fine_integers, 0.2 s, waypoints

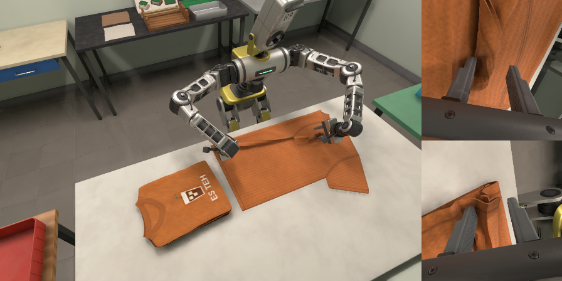R 308 -351 33, -67 0 -74, -74 0 67, 40. L 429 155 33, -61 0 -79, -79 0 61, 39. Base. Camera 934 -597 912, -60 20 -78, 37 93 -4
30842,-35105,3322,17916,-17985,-6912,3990,42889,15503,3262,18427,-18350,-6295,3939,0,0,0

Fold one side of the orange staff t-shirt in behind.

31157,-35117,3482,17918,-17991,-6910,4046,43160,15526,3372,18429,-18357,-6306,4005,-4,2,3
